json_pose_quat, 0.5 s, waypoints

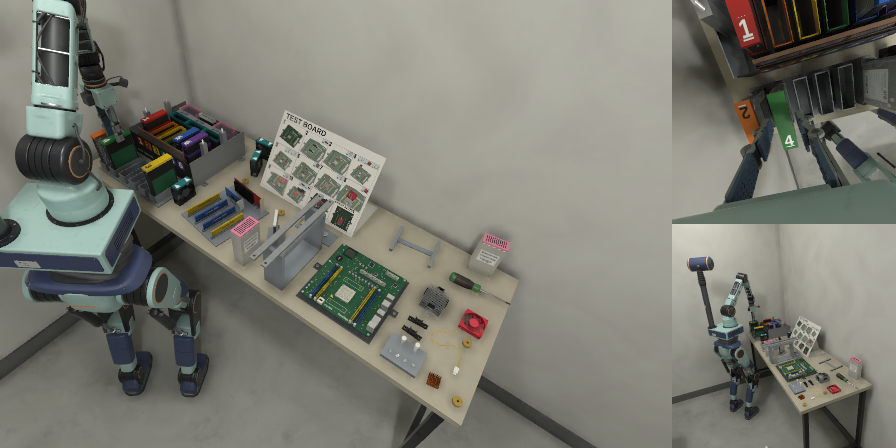R 486 122 167, 0 0 -100, -57 -82 0, 41. Base. Camera -658 -559 1009, 68 -8 -73, -1 -99 11
{"arm": {"position": [0.486, 0.122, 0.167], "rotation": [0.001, -0.955, 0.296, 0.002], "gripper": 0.041}, "base": [0.000, 0.000, 0.000]}

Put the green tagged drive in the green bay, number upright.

{"arm": {"position": [0.486, 0.122, 0.153], "rotation": [0.000, -0.955, 0.296, 0.000]}}
